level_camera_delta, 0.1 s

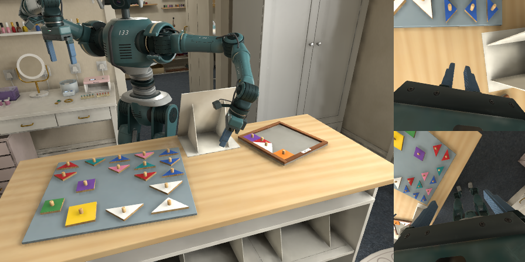R -518 208 1068, 0 100 0, -86 0 51, 110. L 79 499 906, -40 92 3, 8 0 100, 23. Base. Camera 613, -2 45 89, 100 4 0

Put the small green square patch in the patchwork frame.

R500500500 L448498476500486502500 B500500500
